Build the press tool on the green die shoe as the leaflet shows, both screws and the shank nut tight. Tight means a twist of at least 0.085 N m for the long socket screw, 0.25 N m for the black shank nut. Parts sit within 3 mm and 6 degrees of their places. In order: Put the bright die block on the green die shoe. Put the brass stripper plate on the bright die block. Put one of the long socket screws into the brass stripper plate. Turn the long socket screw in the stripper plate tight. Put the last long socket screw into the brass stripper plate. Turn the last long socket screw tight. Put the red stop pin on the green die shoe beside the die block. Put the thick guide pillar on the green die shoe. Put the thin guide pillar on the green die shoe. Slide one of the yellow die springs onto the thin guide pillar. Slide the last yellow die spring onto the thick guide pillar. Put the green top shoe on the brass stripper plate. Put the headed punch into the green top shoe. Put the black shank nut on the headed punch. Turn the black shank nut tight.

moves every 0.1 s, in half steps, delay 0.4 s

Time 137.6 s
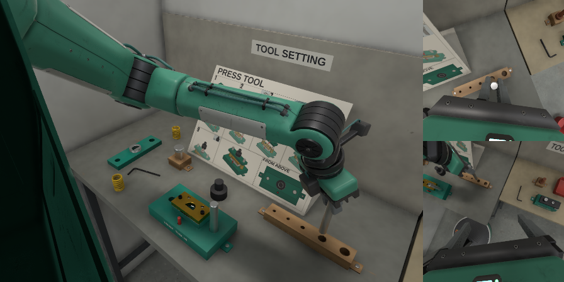C533 R571564282507591542599500485110e569566181 L560605348537592511530499405015e459552387

L396488537500474500500
L395494535500474500500
L395498535501474501500
L398500532501476501500
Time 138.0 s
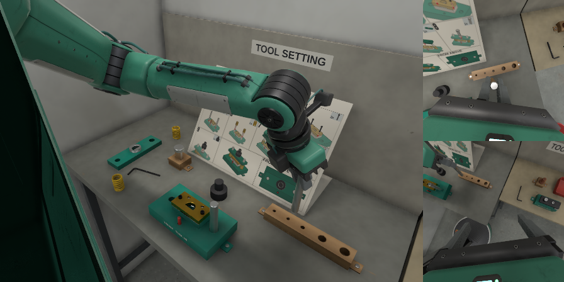C533 R571564282507591542599500485110e569566181 L542595353535592517544500410015e444547393

L399500531500476500500
L403502532500476500500
L406504532501476501500
L409508529501478501500
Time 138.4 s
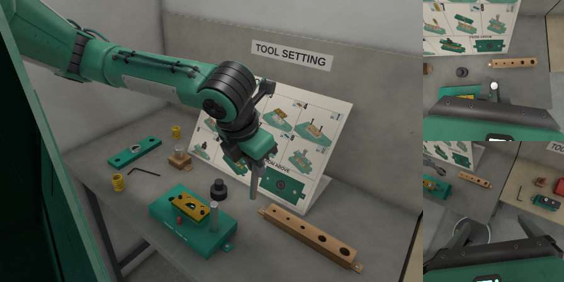C533 R571564282507591542599500485110e569566181 L520593361531592524560500420015e424541397

L414512526500480500500
L419518525499480501500
L426522523500482503500
L438530519501486501500
